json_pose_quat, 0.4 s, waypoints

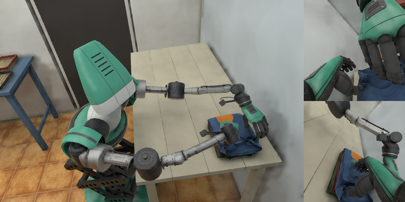R 654 78 909, 10 16 -98, -11 98 14, 63, tips 15 8 125, 21 86 126, 4 86 125, -13 87 122, -28 88 109. L 776 130 913, 22 -16 -96, -58 77 -26, 57, tips 15 -12 124, 21 -84 126, 4 -83 126, -12 -84 121, -28 -86 109. Base. Camera 606 -648 1751, -29 71 -65, 95 29 -11
{"right": {"position": [0.654, 0.078, 0.909], "rotation": [0.057, -0.052, 0.994, 0.075], "gripper": 0.063, "thumb": [0.015, 0.008, 0.125], "index": [0.021, 0.086, 0.126], "middle": [0.004, 0.086, 0.125], "ring": [-0.013, 0.087, 0.122], "little": [-0.028, 0.088, 0.109]}, "left": {"position": [0.776, 0.130, 0.913], "rotation": [0.081, -0.321, 0.937, -0.112], "gripper": 0.057, "thumb": [0.015, -0.012, 0.124], "index": [0.021, -0.084, 0.126], "middle": [0.004, -0.083, 0.126], "ring": [-0.012, -0.084, 0.121], "little": [-0.028, -0.086, 0.109]}, "base": [0.000, 0.000, 0.000]}

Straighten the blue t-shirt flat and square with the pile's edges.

{"right": {"little": [-0.027, 0.088, 0.109]}, "left": {"position": [0.678, 0.251, 0.917], "rotation": [0.058, -0.241, 0.947, -0.206], "gripper": 0.059, "thumb": [0.015, -0.010, 0.124], "index": [0.021, -0.083, 0.125], "middle": [0.004, -0.084, 0.126], "ring": [-0.012, -0.085, 0.121]}}
